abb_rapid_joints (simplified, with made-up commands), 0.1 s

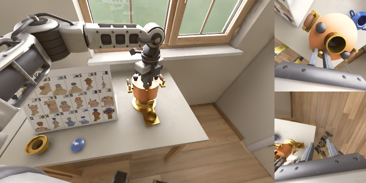R joints 0 125 17 119 -52 87 80, 319 -320 364, 0 0 -100, -73 -68 0, 42. L joints 95 17 -95 83 -84 87 115, 473 34 205, 0 1 -100, 75 -66 -1, 18. Torso joints 399. Base. Head 11 46. Camera 119 15 523, 68 13 -72, 19 -98 0
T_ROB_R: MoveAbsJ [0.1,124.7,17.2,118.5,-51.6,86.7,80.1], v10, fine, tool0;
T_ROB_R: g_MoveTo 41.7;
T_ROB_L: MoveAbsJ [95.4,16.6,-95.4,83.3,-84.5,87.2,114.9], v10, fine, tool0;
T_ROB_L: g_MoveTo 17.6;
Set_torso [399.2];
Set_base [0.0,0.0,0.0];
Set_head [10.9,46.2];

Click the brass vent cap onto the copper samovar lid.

T_ROB_R: MoveAbsJ [0.0,124.6,17.1,118.6,-51.7,86.7,80.1], v10, fine, tool0;
T_ROB_L: MoveAbsJ [95.4,16.6,-95.5,83.4,-84.5,87.2,115.4], v10, fine, tool0;
T_ROB_L: g_MoveTo 27.6;
Set_base [0.1,0.0,0.0];
